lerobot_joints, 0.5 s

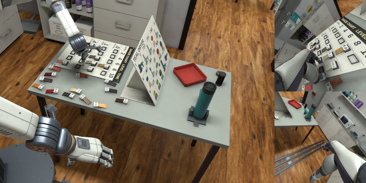R joints -4 141 -35 125 -28 1 158, 418 -451 1087, 0 0 -100, 100 0 0, 96, tips 15 -12 123, 21 106 124, 4 106 125, -13 107 122, -28 104 102. L joints 83 40 -116 104 57 -95 143, 489 273 878, -8 3 -100, -31 -95 0, 21, tips 15 -22 124, 15 -72 125, 6 -43 73, -10 -41 64, -22 -40 58. Torso joints 769. Base. Camera 388 -856 1827, 25 64 -72, 96 -27 9
{"right_j1.pos": -4.2, "right_j2.pos": 141.1, "right_j3.pos": -34.8, "right_j4.pos": 124.6, "right_j5.pos": -28.2, "right_j6.pos": 1.4, "right_j7.pos": 157.9, "right_grip.pos": 100, "right_thumb_x.pos": 14.9, "right_thumb_y.pos": -12.0, "right_thumb_z.pos": 123.1, "right_index_x.pos": 21.1, "right_index_y.pos": 105.6, "right_index_z.pos": 124.2, "right_middle_x.pos": 3.9, "right_middle_y.pos": 106.3, "right_middle_z.pos": 125.3, "right_ring_x.pos": -12.6, "right_ring_y.pos": 106.7, "right_ring_z.pos": 121.6, "right_little_x.pos": -28.1, "right_little_y.pos": 104.4, "right_little_z.pos": 102.2, "left_j1.pos": 82.7, "left_j2.pos": 39.7, "left_j3.pos": -115.7, "left_j4.pos": 103.9, "left_j5.pos": 56.7, "left_j6.pos": -94.9, "left_j7.pos": 143.2, "left_grip.pos": 21, "left_thumb_x.pos": 14.8, "left_thumb_y.pos": -22.1, "left_thumb_z.pos": 124.0, "left_index_x.pos": 14.8, "left_index_y.pos": -71.9, "left_index_z.pos": 125.5, "left_middle_x.pos": 6.4, "left_middle_y.pos": -43.5, "left_middle_z.pos": 73.5, "left_ring_x.pos": -9.8, "left_ring_y.pos": -41.0, "left_ring_z.pos": 63.8, "left_little_x.pos": -21.7, "left_little_y.pos": -39.7, "left_little_z.pos": 57.8, "t1.pos": 769.5, "forward.pos": 0.0, "left.pos": 0.0, "turn_left.pos": 0.0}

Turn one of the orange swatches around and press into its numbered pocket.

{"right_j1.pos": -4.3, "right_j2.pos": 141.1, "right_j3.pos": -34.8, "right_j4.pos": 124.7, "right_j5.pos": -28.2, "right_j6.pos": 1.3, "right_j7.pos": 158.0, "right_grip.pos": 100, "right_thumb_x.pos": 14.9, "right_thumb_y.pos": -12.0, "right_thumb_z.pos": 123.1, "right_index_x.pos": 21.1, "right_index_y.pos": 105.6, "right_index_z.pos": 124.3, "right_middle_x.pos": 3.9, "right_middle_y.pos": 106.3, "right_middle_z.pos": 125.3, "right_ring_x.pos": -12.6, "right_ring_y.pos": 106.7, "right_ring_z.pos": 121.6, "right_little_x.pos": -28.1, "right_little_y.pos": 104.3, "right_little_z.pos": 102.2, "left_j1.pos": 77.9, "left_j2.pos": 35.6, "left_j3.pos": -114.7, "left_j4.pos": 110.2, "left_j5.pos": 57.1, "left_j6.pos": -99.9, "left_j7.pos": 163.3, "left_grip.pos": 21, "left_thumb_x.pos": 14.2, "left_thumb_y.pos": -21.6, "left_thumb_z.pos": 124.1, "left_index_x.pos": 14.7, "left_index_y.pos": -71.7, "left_index_z.pos": 125.4, "left_middle_x.pos": 6.4, "left_middle_y.pos": -43.6, "left_middle_z.pos": 74.0, "left_ring_x.pos": -9.8, "left_ring_y.pos": -40.0, "left_ring_z.pos": 65.9, "left_little_x.pos": -21.4, "left_little_y.pos": -38.7, "left_little_z.pos": 59.7, "t1.pos": 769.6, "forward.pos": 0.0, "left.pos": 0.0, "turn_left.pos": 0.0}
